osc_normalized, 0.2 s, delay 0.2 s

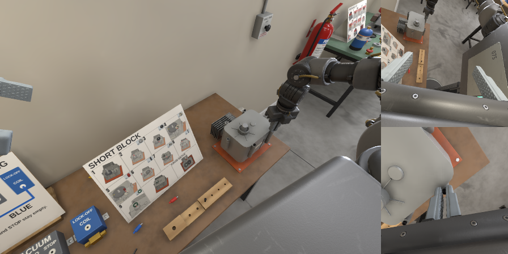R 411 -600 174, 1 0 -100, -31 -95 0, 8. L 332 68 664, -13 -81 -57, -96 -3 26, 110. Base. Camera 119 -37 805, 57 -30 -77, -47 -88 0

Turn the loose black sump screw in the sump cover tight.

[-0.001, -0.003, 0.000, 0.007, -0.002, -0.713, 1.00, 0.000, 0.000, 0.000, 0.000, 0.000, 0.000, -1.00, 0.000, 0.000, 0.000]
